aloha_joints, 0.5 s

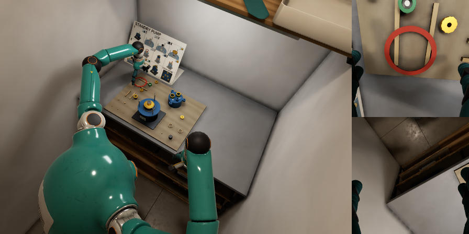R joints -5 140 77 104 -39 104 154, 325 -180 358, 0 0 -100, 0 100 0, 126, tips 0 -75 146, 12 74 147, -12 74 147. L joints 94 99 -80 68 -73 82 -159, 481 613 77, 2 0 -100, -85 -52 -1, 126, tips 0 74 146, 12 -73 147, -12 -73 147. Torso joints 400. Base. Camera 72 -377 1145, 36 45 -82, 87 -49 11
[1.634, 1.731, -1.390, 1.181, -1.273, 1.428, -2.771, 1.00, 0.000, 0.074, 0.146, 0.012, -0.073, 0.147, -0.012, -0.073, 0.147, -0.092, 2.448, 1.336, 1.814, -0.675, 1.814, 2.690, 1.00, 0.000, -0.075, 0.146, 0.012, 0.074, 0.147, -0.012, 0.074, 0.147, 0.400, 0.000, 0.000, 0.000]

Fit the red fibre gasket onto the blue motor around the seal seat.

[1.615, 1.735, -1.389, 1.163, -1.268, 1.427, -2.397, 0.73, 0.000, 0.057, 0.146, 0.012, -0.050, 0.147, -0.012, -0.050, 0.147, -0.092, 2.449, 1.336, 1.814, -0.675, 1.814, 2.690, 1.00, 0.000, -0.075, 0.146, 0.012, 0.074, 0.147, -0.012, 0.074, 0.147, 0.400, 0.000, 0.000, 0.000]
